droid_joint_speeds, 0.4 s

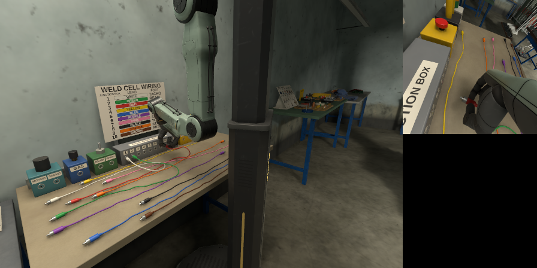R joints 27 -7 112 -19 -104 106, 376 -209 58, 32 16 -93, -67 -66 -34, 0, tips 21 42 128, 25 69 130, 8 53 76, -13 51 68. Torso joints 774. Base. Camera -198 664 458, 36 -88 -30, -93 -37 -3

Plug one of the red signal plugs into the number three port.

[-0.51, 0.09, -0.17, 0.28, 0.05, 0.01, 1.00, 0.000, 0.000, 0.000, 0.000, 0.000, 0.000, 0.000, 0.000, 0.000, 0.000, 0.000, 0.000, 0.000, 0.000, 0.000, 0.000]
